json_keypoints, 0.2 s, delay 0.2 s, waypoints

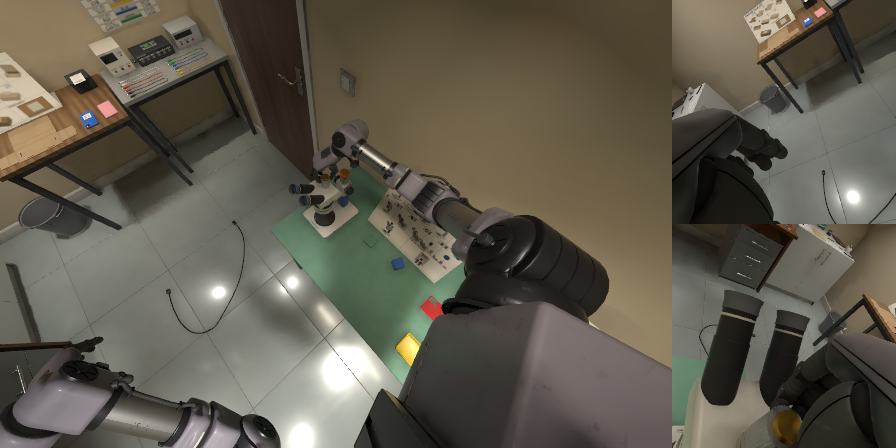R 508 -471 322, -1 -2 -100, 76 65 -2, 26, tips 14 27 124, 22 68 126, 5 67 125, -12 61 121, -31 62 109. L 565 262 486, 0 0 -100, -100 0 0, 96, tips 15 12 123, 26 -105 124, 5 -106 125, -16 -106 122, -40 -102 103. Base. Head -57 66. Camera 192 -51 1057, 22 -35 -91, -84 -54 0
{"right": {"points": [509.2, -468.3, 442.0, 490.7, -485.4, 322.5, 525.2, -455.7, 321.6], "thumb": [14.2, 26.7, 123.9], "index": [22.3, 67.8, 125.7], "middle": [5.0, 66.9, 124.9], "ring": [-12.0, 60.8, 121.3], "little": [-31.1, 61.6, 109.1]}, "left": {"points": [565.2, 261.8, 606.4, 507.3, 261.6, 486.4, 623.3, 261.5, 486.4], "thumb": [15.0, 12.0, 123.1], "index": [25.9, -105.4, 124.4], "middle": [5.0, -106.2, 125.3], "ring": [-16.1, -106.3, 121.7], "little": [-39.7, -102.0, 103.2]}, "base": [0.0, 0.0, 0.000], "head": [-1.003, 1.145]}

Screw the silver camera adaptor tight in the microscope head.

{"right": {"points": [506.0, -468.1, 434.9, 490.3, -466.5, 315.0, 520.7, -471.8, 314.9], "thumb": [19.4, 59.6, 111.0], "index": [20.3, 47.1, 118.8], "middle": [5.0, 57.1, 121.2], "ring": [-12.2, 60.7, 121.3], "little": [-31.5, 61.5, 109.1]}, "left": {"points": [565.4, 262.0, 606.4, 507.5, 261.9, 486.3, 623.5, 261.9, 486.4]}, "base": [0.2, 0.0, 0.000], "head": [-0.998, 1.146]}
